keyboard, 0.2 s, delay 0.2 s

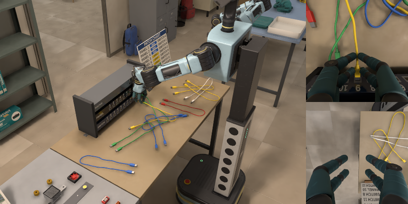R 426 983 1981, 0 100 0, -53 0 -85, 37, tips 19 -27 131, 19 27 131, -19 27 131, -19 -27 131. L -83 1151 1600, 0 100 -1, -56 0 -83, 0, tips 18 8 132, 19 -8 132, -19 -10 130, -19 13 131. Base. Camera 1219, 0 59 81, 100 0 0

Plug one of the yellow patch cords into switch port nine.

L> a7 w5 x1
